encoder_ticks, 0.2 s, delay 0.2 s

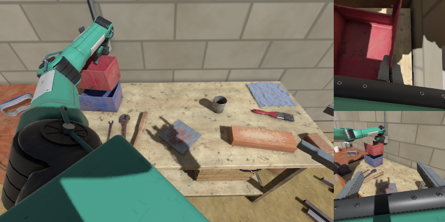R joints 35 30 -23 126 -85 56 -35, 480 -29 450, 11 99 -7, 98 -10 19, 110. L joints 52 71 -34 45 -139 96 88, 436 921 252, -27 36 -89, 83 56 -3, 3. Torso joints 826. Camera 112 59 717, 49 48 -73, 69 -72 0
2441,2390,1789,3487,1083,2686,1645,110,2643,2860,1658,2558,469,3144,3049,3,826

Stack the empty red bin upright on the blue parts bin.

2440,2390,1790,3486,1084,2686,1644,110,2610,2874,1655,2573,477,3138,3070,0,826
